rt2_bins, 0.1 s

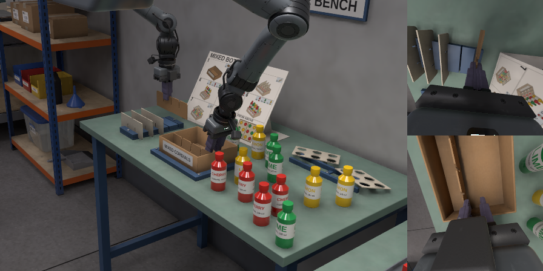R 344 -58 67, 0 34 -94, 100 0 0, 24. L 457 375 114, 1 0 -100, 100 0 1, 2. Base. Camera -601 -1205 704, 58 73 -37, 79 -61 3

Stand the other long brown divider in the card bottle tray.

0 128 128 128 128 128 128 190 125 118 138 128 128 130 255 128 128 128
